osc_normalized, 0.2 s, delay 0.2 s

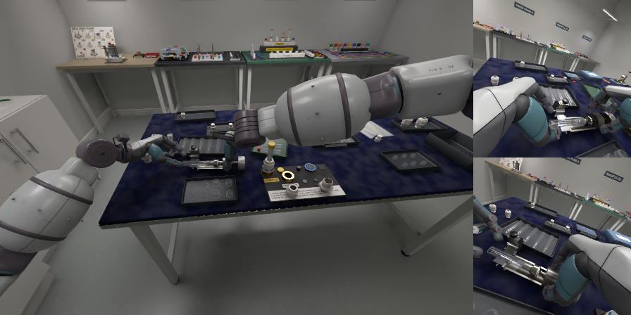R 787 20 37, 0 21 -98, 100 -1 0, 25, tips 21 26 153, 22 86 155, 9 56 78. L 786 198 54, 1 -76 -65, -100 1 -2, 19, tips 21 -31 153, 22 -86 155, 9 -54 91. Base. Head -1 40. Camera 256 -2 503, 76 -2 -65, -2 -100 0

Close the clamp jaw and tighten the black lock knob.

[0.000, 0.000, 0.000, 0.000, 0.000, 0.000, 0.83, 0.000, 0.000, 0.000, 0.000, 0.000, 0.000, 0.000, 0.000, 0.000, 0.020, 0.000, 0.080, 0.175, -0.244, -0.223, 0.70, 0.000, 0.000, 0.000, 0.000, 0.000, 0.000, 0.002, -0.001, 0.007, 0.000, 0.000, 0.000, 0.000, 0.000]
